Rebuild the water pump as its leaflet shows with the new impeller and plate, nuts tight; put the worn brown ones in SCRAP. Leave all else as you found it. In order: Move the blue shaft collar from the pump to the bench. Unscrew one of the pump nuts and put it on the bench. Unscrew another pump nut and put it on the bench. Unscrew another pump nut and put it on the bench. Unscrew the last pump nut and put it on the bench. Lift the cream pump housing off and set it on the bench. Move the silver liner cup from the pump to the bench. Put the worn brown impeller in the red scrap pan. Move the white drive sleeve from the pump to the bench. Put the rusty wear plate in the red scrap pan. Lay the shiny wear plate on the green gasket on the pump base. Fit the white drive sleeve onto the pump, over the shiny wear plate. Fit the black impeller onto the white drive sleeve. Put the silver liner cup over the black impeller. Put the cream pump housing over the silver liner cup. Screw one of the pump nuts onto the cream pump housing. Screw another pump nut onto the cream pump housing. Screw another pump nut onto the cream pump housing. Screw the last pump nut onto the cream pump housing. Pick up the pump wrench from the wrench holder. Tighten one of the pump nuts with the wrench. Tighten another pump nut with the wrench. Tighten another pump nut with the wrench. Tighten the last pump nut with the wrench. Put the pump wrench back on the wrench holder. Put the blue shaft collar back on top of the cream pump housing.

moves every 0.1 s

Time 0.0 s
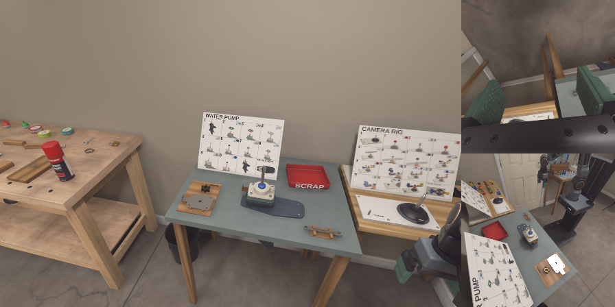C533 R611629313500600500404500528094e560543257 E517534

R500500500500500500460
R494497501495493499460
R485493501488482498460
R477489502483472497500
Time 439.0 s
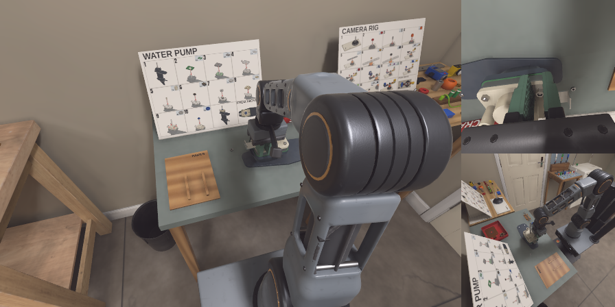C548 R526624362500600500405500468015e532537287 E486549

hold
hold
hold
hold
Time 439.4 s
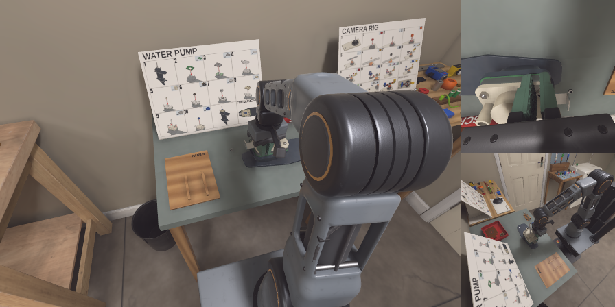C548 R526624362500600500406500465009e532537287 E486549

R498500500500513500500
R495500500500536500500
R493500500500554501500
R492500501500561501500
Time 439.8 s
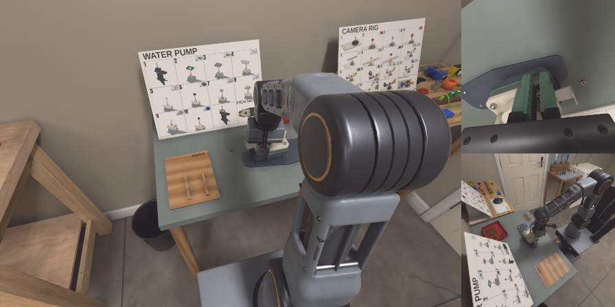C548 R525624362500600500400500508009e532537287 E486549

R493500503500562501500
R494500505500561500500
R495500506500561500500
R496500507500561500500
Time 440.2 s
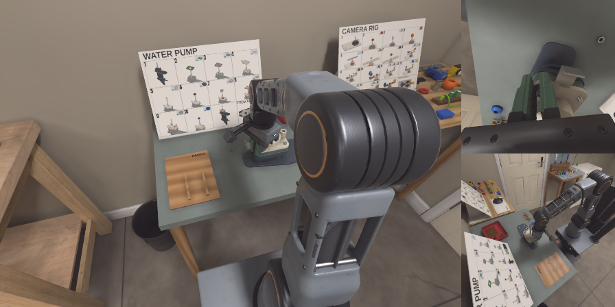C548 R522624364500600499444501583009e531538289 E486549

R498500507501558500500
R499500506501551500500
R500500504501536500510
R500500502500517500506
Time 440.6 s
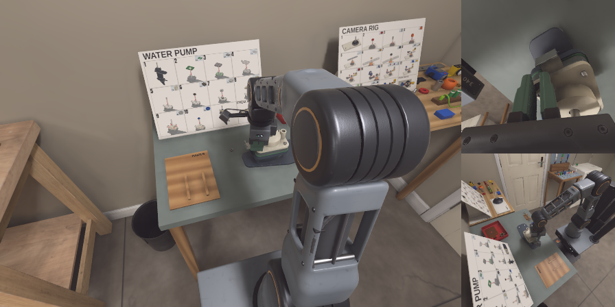C548 R521624366500600500512500599009e531538291 E486549

hold
hold
hold
hold
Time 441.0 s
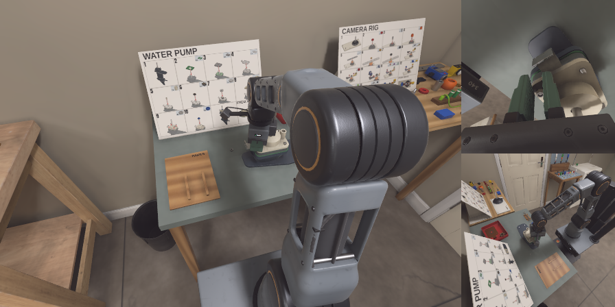C548 R521624366500600500516500599015e531538291 E486549

R501500498500487500500
R501500495500463500500
R501499493500446501500
R502499494500440501500
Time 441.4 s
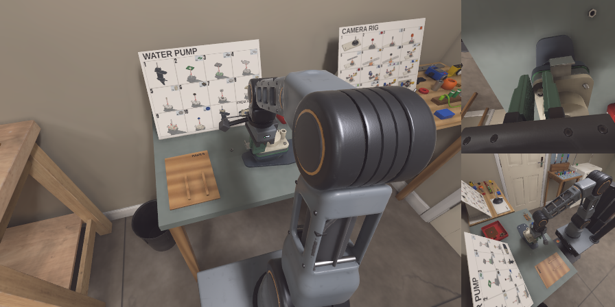C548 R521624364500600500461500592015e531538289 E486549

R504500494500439500500
R506501495500438500500
R506500496500438500500
R507500498500438500500
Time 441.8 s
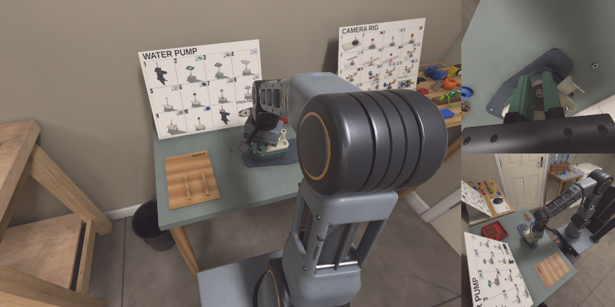C548 R524624362500600500404500527015e532538287 E486549

R507500499500443500500
R507500500500450500500
R504500500500464500485
R502500500500482500500
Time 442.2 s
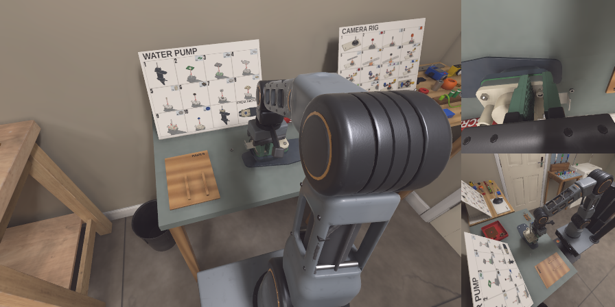C548 R526624362500600500406500465015e532537287 E486549

hold
hold
hold
hold
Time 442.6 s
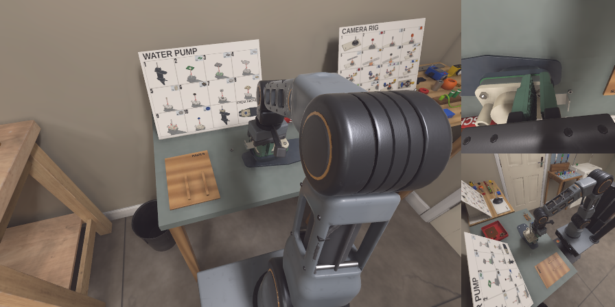C548 R526624362500600500407500464009e532537287 E486549

hold
hold
R498500500500513500500
R495500500500537500500
R493500500500554500500
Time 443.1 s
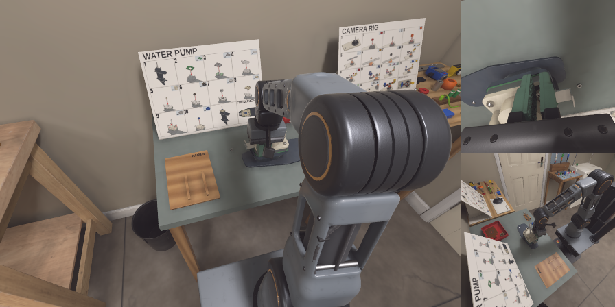C548 R525624362500600500400500498009e532537287 E486549

R492500502500560500500
R493500503500561500500
R494500505500562500500
R495500506501562500500
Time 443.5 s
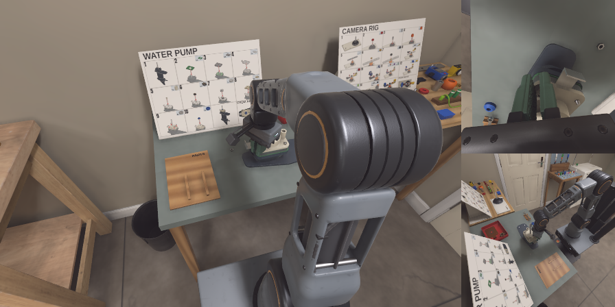C548 R522624363500600499435501576009e532538288 E486549

R497500507501561500500
R498500507500557500500
R500500506500551500500
R501500504500536500510
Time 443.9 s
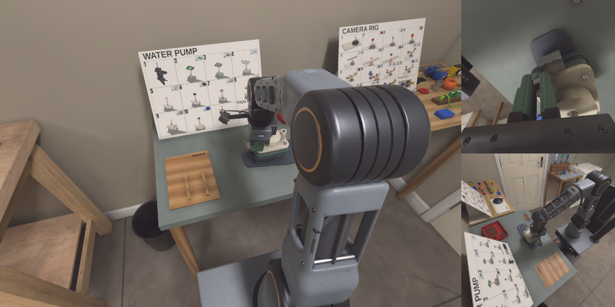C548 R521624366500600500507500600009e531538290 E486549

R501500502500518500506
hold
hold
hold
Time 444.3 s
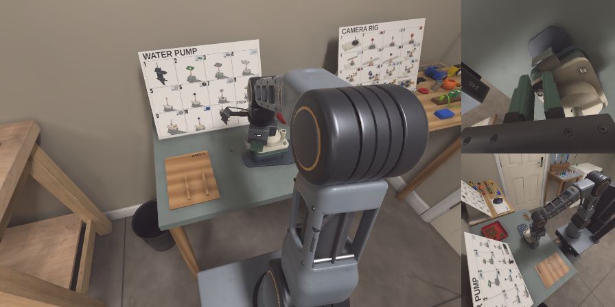C548 R521624366500600500516500599015e531538291 E486549

hold
R500500498500486500500
R500500495500463500500
R501500493501446500500
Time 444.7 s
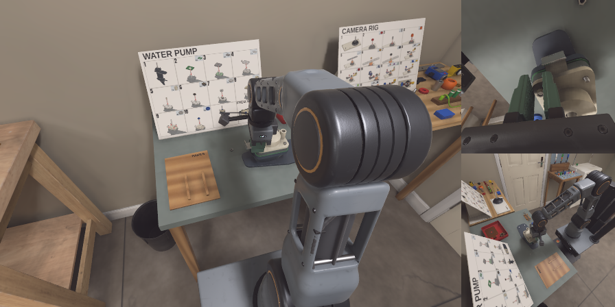C548 R521624365500600500482500598015e531538290 E486549

R502499493501439500500
R504500494500438500500
R506500495499438500500
R507500496499439500500
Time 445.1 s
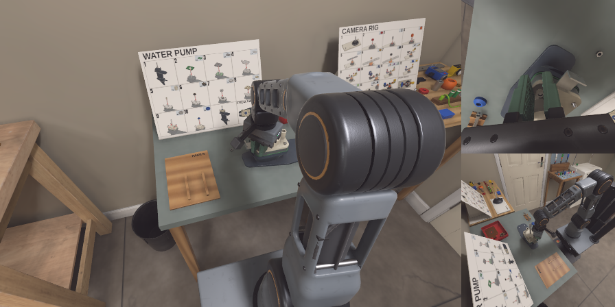C548 R523624362500600500412500548015e532538287 E486549

R507500497500439500500
R507500499500443500500
R506500501500449500500
R504500501500464500485
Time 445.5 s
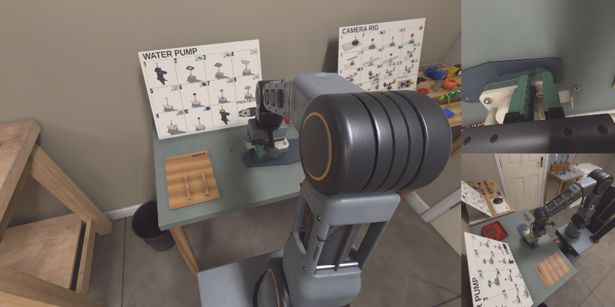C548 R526624362500600500404500472015e532537287 E486549

R502500501500483500500
hold
R500500500
R500500500500500500500
hold
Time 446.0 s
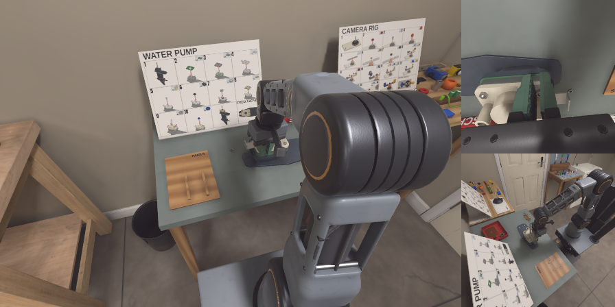C548 R526624362500600500407500464009e532537287 E486549

R498500500500513500500
R495500499500537500500
R493500500500555500500
R493500501500560500500
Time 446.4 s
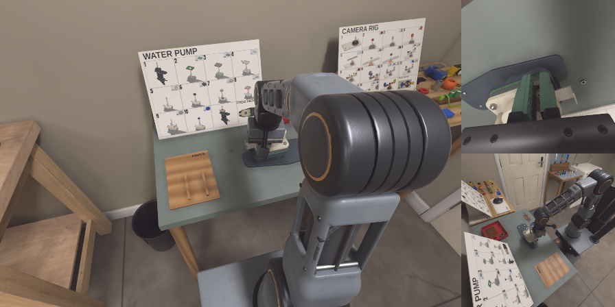C548 R525624362500600500400500509009e532537287 E486549

R493500503500561500500
R494500504500561501500
R495500506500562501500
R496500507500561500500
